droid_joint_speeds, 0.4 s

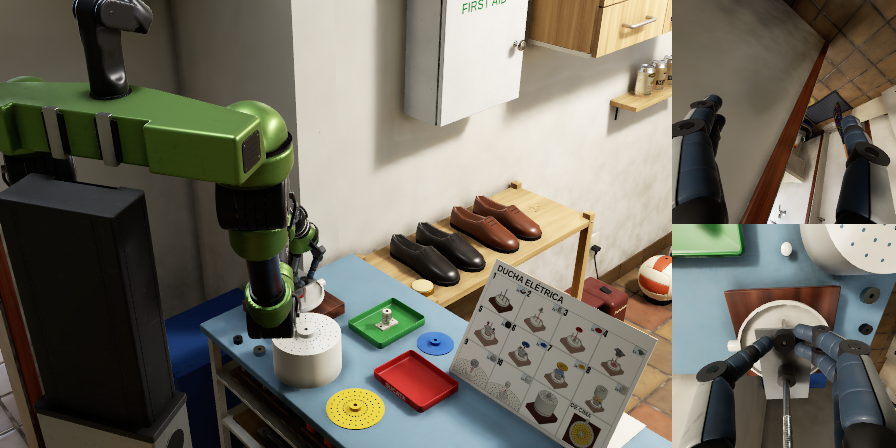R joints -19 16 91 -27 -78 -136, 593 -89 1001, -1 1 -100, -90 44 1, 23, tips 0 -21 145, 12 19 146, -12 19 146. L joints 41 36 77 -30 -114 -46, 531 686 1112, 33 34 -88, -94 6 -33, 126, tips 0 75 145, 12 -74 147, -12 -74 147. Torso joints 772. Base. Camera -994 -764 2129, 82 30 -49, 34 -94 -2

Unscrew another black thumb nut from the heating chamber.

[-0.03, 0.30, -0.44, -0.29, -0.90, 1.39, 0.85, 0.000, 0.008, 0.003, 0.000, -0.006, 0.003, 0.000, -0.009, 0.003, 0.00, 0.00, 0.01, 0.00, 0.00, 0.00, 0.00, 0.000, 0.000, 0.000, 0.000, 0.000, 0.000, 0.000, 0.000, 0.000, 0.000, 0.000, 0.000, 0.000]
